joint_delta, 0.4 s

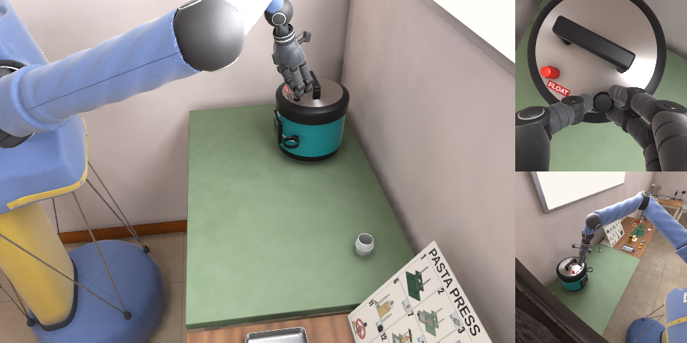R joints 119 33 -109 102 -71 10 -124, 838 -120 269, 26 10 -96, 25 -97 -3, 15, tips 0 -20 176, 15 18 177, -15 18 177. Torso joints 577. Base. Camera 393 -1173 916, 21 72 -66, 95 -31 -3

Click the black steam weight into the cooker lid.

R495501499502504495501485t500530485i500474488m500478490 B500500500
